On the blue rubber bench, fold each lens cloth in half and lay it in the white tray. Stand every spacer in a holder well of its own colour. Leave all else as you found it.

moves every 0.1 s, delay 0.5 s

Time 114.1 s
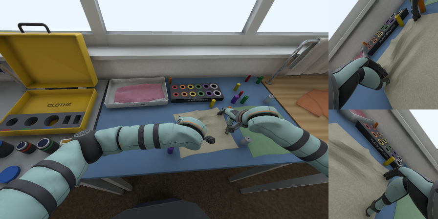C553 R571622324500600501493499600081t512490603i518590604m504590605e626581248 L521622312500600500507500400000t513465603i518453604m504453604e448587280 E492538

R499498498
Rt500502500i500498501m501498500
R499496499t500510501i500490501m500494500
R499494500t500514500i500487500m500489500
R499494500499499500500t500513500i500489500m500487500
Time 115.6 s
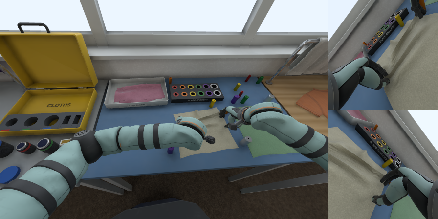C553 R571618325500600500490500600039t513514604i518565605m504566605e627578249 L521621312500600500507500400000t513465603i518453604m504453604e448587279 E492538

R499500500t500499500i500501500
R500501500500499500500
hold
R499500499
R499501500
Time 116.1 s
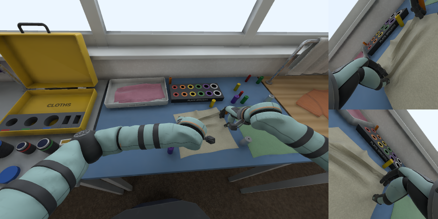C553 R571619325500600501489499599034t513517605i518562605m504563605e626579249 L521621312500600500507500400000t513465603i518453604m504453604e448587279 E492538

R499501500500499499500
R499500499
R499501499
R500501499
R500500499
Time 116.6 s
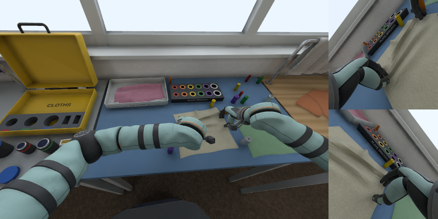C553 R571620326500600501488499599035t513516605i518563605m504563605e626579249 L521621312500600500507500400000t513465603i518453604m504453604e448587280 E492538

hold
hold
R500500497t500504500i500496500m500497500
R500500496499500500500t500505500i500495500m500495500
R500500495t500505500
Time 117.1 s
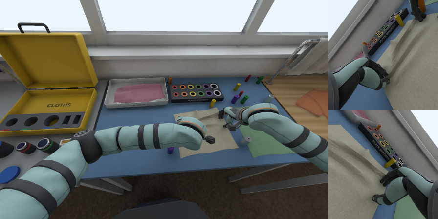C553 R571621326501600501487500599034t513516605i518563605m504563605e626580249 L521621312500600500507500400000t513465603i518453604m504453604e448587280 E492538

R500501494499500500500t500505500i500495500m500495500
R500501494t500504500i500494500m500495500
R500501494t500504500i500498500m500495500
R500501494t499504500i500497499m500495500
R500501495t499504500m500495500
Rt500504500m500494500
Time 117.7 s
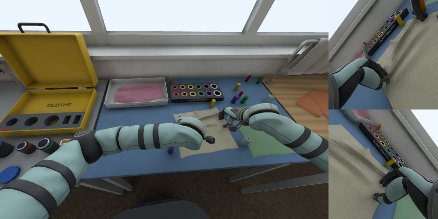C553 R571621325501600500487500599028t513520605i518561606m504560605e627579248 L521621312500600500507500400000t513465603i518453604m504453604e448587280 E492538

Rt500504500i500498500m500499500
R500501497t500504500
Rt500504500m500499499
Rt500504500
Rt500505500
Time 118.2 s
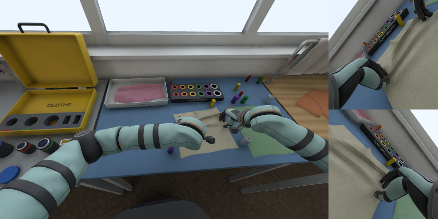C553 R571621323500600500487500599020t513526605i518561605m504556606e627579247 L521621312500600500507500400000t513465603i518453604m504453604e448587280 E492538

Rm500499500
Rt500505500
Rt500505500
Rt500506500
R499500498500500500500t500506499i500497499
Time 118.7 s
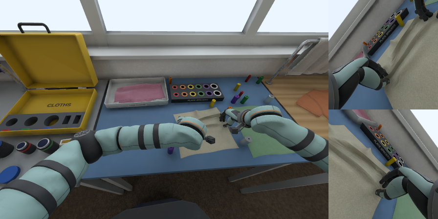C553 R571621323501600500487500599015t513531605i518561606m504557606e627579247 L521621312500600500507500400000t513465603i518453604m504453604e448587280 E492538

Rt500507497i500494499m500496499
Rt501511496i500491498m500493498
hold
R499499499
hold
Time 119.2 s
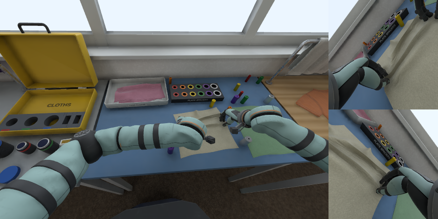C553 R571621323501600500487501599011t513536606i518561606m504558606e627579247 L521621312500600500507500400000t513465603i518453604m504453604e448587280 E492538

Rm500499500
hold
Rt499496502i500499501m500497501
hold
Ri500498501m500497501
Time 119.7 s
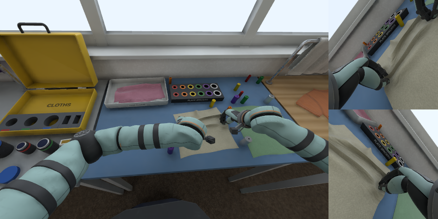C553 R571621323500600499487501599000t513545603i518554604m504551604e627579247 L521621312500600500507500400000t513465603i518453604m504453604e448587279 E492538

R500498499t500494501i500495500
R500496499t500483500i500501500m500504500
R499493499500499500500t500479500i500508500m500512499
R498490500t500482500m500511500
R496489500500499500500m500507500
R493491501
R491495502499500500500
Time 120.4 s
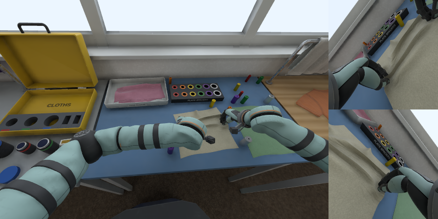C553 R571621323500600499487501599000t513539605i518551605m503549606e627578247 L521621312500600500507500400000t513465603i518453604m504453604e448587279 E492538

R491498502
R492500501
R494503500
R496504499
R498506499
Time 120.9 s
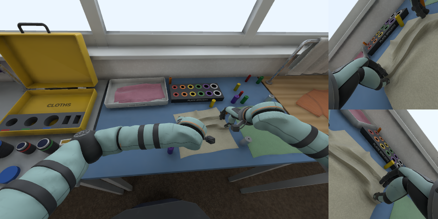C553 R569617324500600499485501599027t513520605i518559605m503560605e627577250 L521621312500600500507500400000t513465603i518453604m504453604e448587280 E492538

R499506499
R500505499
R500503499
R500502498t500499500
R500502497
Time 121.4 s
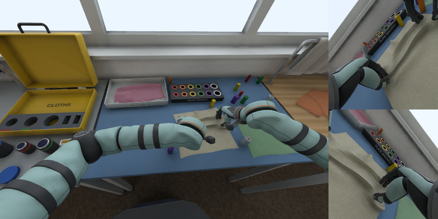C553 R566619324500600498486502599028t513519605i518560605m503560605e625580252 L521621312500600500507500400000t513465603i518453604m504453604e448587279 E492538

R500501495
R500501493t500498500m500499500
R501501491
R501502491i500495500
R501502491i500492499
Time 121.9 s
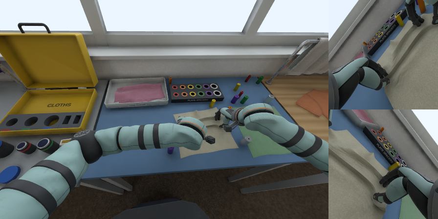C553 R566621324500600499486501599028t513520605i518560605m503560605e625581251 L521621312500600500507500400000t513465603i518453604m504453604e448587280 E492538

R500502491t500504500i500494499m500499500
R500502493t501510498i500490498m500497499
R500502495t501515496i500487497m500495498
R500501496
R500501497t500506499i499491499m500497500
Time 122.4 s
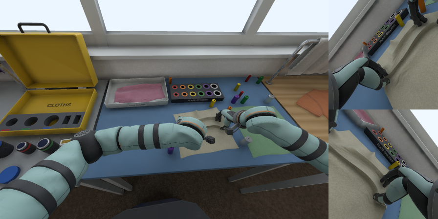C553 R567621322500600500486500599032t513519604i518567606m503560605e626580249 L521621312500600500507500400000t513465603i518453604m504453604e448587280 E492538

Rt500498501i499497500m500499501
Rt499495502i500499501m500500501
hold
Rt500496501
Rt500497501i500500501
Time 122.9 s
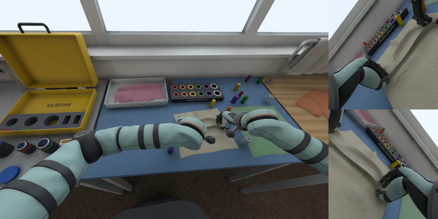C553 R567621320500600499486501599012t514533601i518558604m503555604e627579247 L521621312500600500507500400000t513465603i518453604m504453604e448587280 E492538

Rt500497501
Rt500497501i500501500
R500498498
R500494499
hold
R499496499t500493501i500501501m500505501
